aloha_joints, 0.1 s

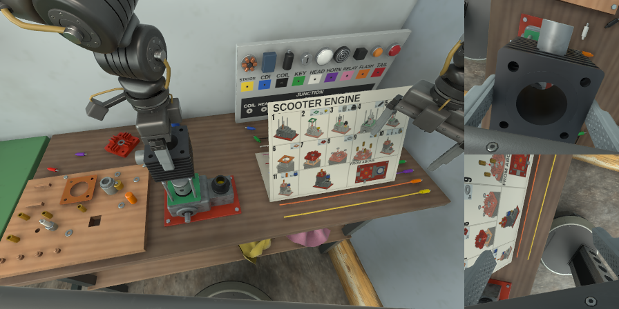R joints 140 46 -131 125 -70 25 -150, 429 -341 266, 0 0 -100, -76 -65 0, 110. L joints 124 24 -108 127 -68 22 115, 417 156 250, 0 0 -100, 97 22 0, 91. Torso joints 743. Base. Camera 125 4 608, 61 3 -79, 5 -100 0
[2.164, 0.418, -1.886, 2.212, -1.194, 0.390, 2.008, 0.82, 2.438, 0.799, -2.294, 2.175, -1.214, 0.441, -2.612, 1.00, 0.743, 0.000, 0.000, 0.000]

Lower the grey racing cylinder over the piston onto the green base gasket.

[2.152, 0.414, -1.888, 2.218, -1.191, 0.374, 2.021, 0.71, 2.439, 0.800, -2.295, 2.177, -1.214, 0.441, -2.612, 1.00, 0.743, 0.000, 0.000, 0.001]
